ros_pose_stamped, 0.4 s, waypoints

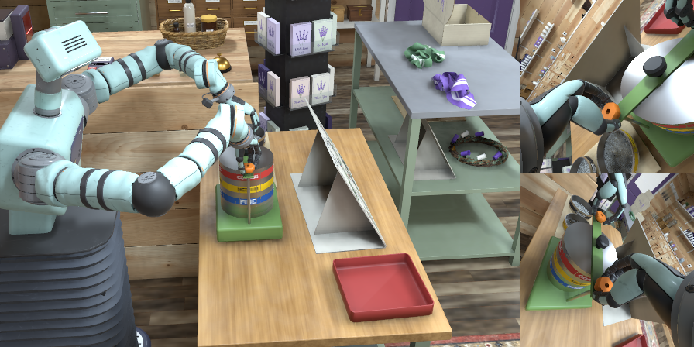R 553 -69 1005, 0 -1 -100, 55 83 -1, 26, tips 14 21 104, 18 59 105, 3 60 105. L 555 129 1005, 0 0 -100, -100 4 0, 26, tips 11 -20 104, 18 -59 105, 3 -58 105. Base. Camera 487 -1530 1847, 6 86 -51, 100 -7 -1
right_pose: {position: {x: 0.5534, y: -0.0688, z: 1.0052}, orientation: {x: -0.288, y: -0.957, z: 0.004, w: 0.001}}
right_gripper: {position: 0.0258}
right_thumb: {thumb_x: 0.0144, thumb_y: 0.0211, thumb_z: 0.1041}
right_index: {index_x: 0.0178, index_y: 0.0594, index_z: 0.1048}
right_middle: {middle_x: 0.0032, middle_y: 0.0597, middle_z: 0.1046}
left_pose: {position: {x: 0.5554, y: 0.1291, z: 1.0046}, orientation: {x: 0.695, y: -0.719, z: 0.000, w: 0.000}}
left_gripper: {position: 0.0257}
left_thumb: {thumb_x: 0.0114, thumb_y: -0.0203, thumb_z: 0.1042}
left_index: {index_x: 0.0181, index_y: -0.0589, index_z: 0.1052}
left_middle: {middle_x: 0.0032, middle_y: -0.0582, middle_z: 0.1046}
base: {forward: 0.0000, left: 0.0000, turn_left: 0.000}

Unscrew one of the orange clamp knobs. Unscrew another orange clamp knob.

right_pose: {position: {x: 0.5546, y: -0.0688, z: 1.0053}, orientation: {x: 0.031, y: -1.000, z: -0.001, w: 0.002}}
right_gripper: {position: 0.0121}
right_thumb: {thumb_x: 0.0143, thumb_y: 0.0225, thumb_z: 0.1041}
right_index: {index_x: 0.0179, index_y: 0.0588, index_z: 0.1048}
right_middle: {middle_x: 0.0032, middle_y: 0.0596, middle_z: 0.1046}
left_pose: {position: {x: 0.5567, y: 0.1288, z: 1.0062}, orientation: {x: 0.886, y: -0.464, z: 0.003, w: -0.004}}
left_gripper: {position: 0.0124}
left_thumb: {thumb_x: 0.0118, thumb_y: -0.0215, thumb_z: 0.1042}
left_index: {index_x: 0.0181, index_y: -0.0578, index_z: 0.1052}
left_middle: {middle_x: 0.0032, middle_y: -0.0581, middle_z: 0.1046}
base: {forward: 0.0000, left: -0.0001, turn_left: 0.000}
